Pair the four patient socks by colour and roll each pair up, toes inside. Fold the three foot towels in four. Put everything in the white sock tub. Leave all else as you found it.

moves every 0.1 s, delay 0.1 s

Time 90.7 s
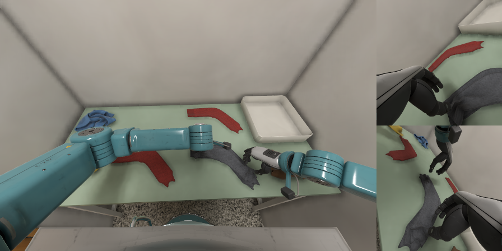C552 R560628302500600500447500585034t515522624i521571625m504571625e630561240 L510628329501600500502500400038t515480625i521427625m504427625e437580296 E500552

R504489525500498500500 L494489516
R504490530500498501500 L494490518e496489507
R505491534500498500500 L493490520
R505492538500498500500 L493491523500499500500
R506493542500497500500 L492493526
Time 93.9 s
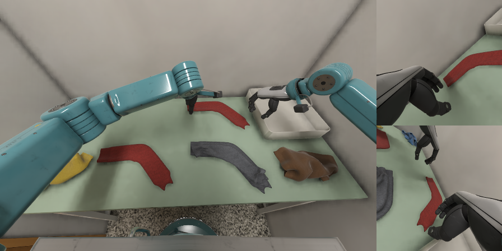C552 R570597345500600500437500578034t515522624i521571625m504571625e622565267 L503597353501600500506500400038t515480625i521427625m504427625e435561304 E500552

Re503515507 Le500514510
Re503515507 Le501513510
Re503514508 Le501513510
Re503514508 Le501513511
Re502515509 Le502513511
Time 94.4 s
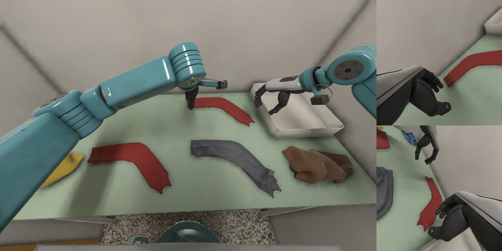C552 R567580337500600500438500578034t515522624i521571625m504571625e621556263 L500580345501600500505500400038t515480625i521427625m504427625e433552302 E500552

Re502515509 L500500500e502513511
R500500501e502513509 Le502512510
Re501511507 Le502510508
Re501510506 L500501500e502508506
Re501508505 Le501506505
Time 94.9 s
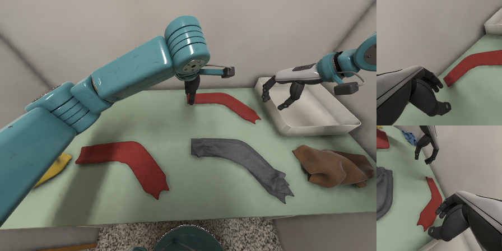C552 R570572336500600500437500578034t515522624i521571625m504571625e625554266 L503572343501600500506500400038t515480625i521427625m504427625e437549304 E500552

R500502500e501507504 Le501505504
Re500505503
L500501500
hold
hold
